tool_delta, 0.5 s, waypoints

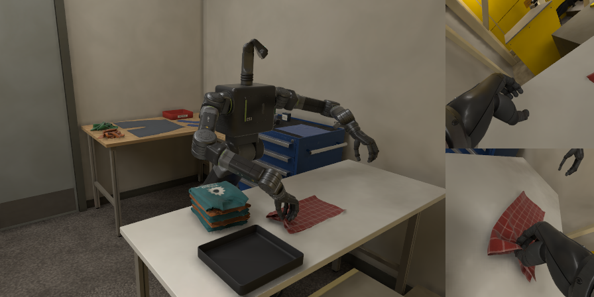R 256 652 1214, 3 100 3, 76 -4 64, 0, tips 16 43 122, 21 57 125, 4 56 124, -13 53 122, -27 54 109. L 681 495 1503, 11 98 -14, -59 17 79, 39, tips 14 -20 125, 21 -74 125, 4 -74 125, -12 -74 121, -28 -77 109. Base. Camera 1482, 0 29 96, 100 -2 0

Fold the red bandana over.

R500503482500500500501t501512495i500491496m500498499r500501500l500501500 L500500500500500500501t500500500i500501500m500501500l500500500 B500500500
